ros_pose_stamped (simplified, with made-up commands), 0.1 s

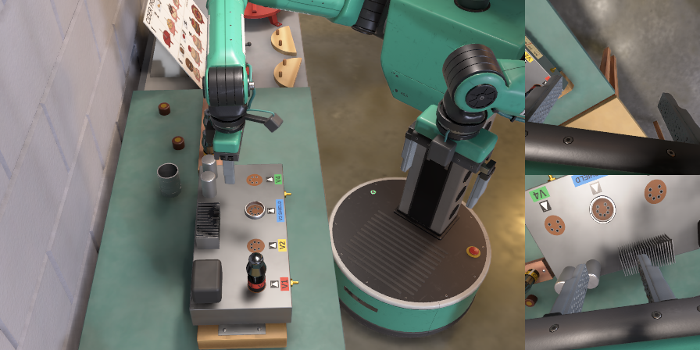R 683 -170 259, 1 1 -100, 81 59 1, 56. L 590 220 422, 0 0 -100, 0 100 0, 110. Base. Camera 1235 416 1094, -51 -46 -73, -67 74 -1
right_pose: {position: {x: 0.6833, y: -0.1696, z: 0.2589}, orientation: {x: 0.452, y: 0.892, z: 0.006, w: 0.001}}
right_gripper: {position: 0.0563}
left_pose: {position: {x: 0.5896, y: 0.2204, z: 0.4224}, orientation: {x: 0.000, y: -1.000, z: 0.000, w: 0.001}}
left_gripper: {position: 0.1100}
base: {forward: 0.0000, left: 0.0000, turn_left: 0.000}

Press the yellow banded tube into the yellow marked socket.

right_pose: {position: {x: 0.6546, y: -0.2127, z: 0.2459}, orientation: {x: 0.487, y: 0.874, z: 0.003, w: 0.000}}
left_pose: {position: {x: 0.5898, y: 0.2205, z: 0.4222}, orientation: {x: 0.000, y: -1.000, z: 0.000, w: 0.001}}
base: {forward: 0.0000, left: -0.0001, turn_left: 0.000}
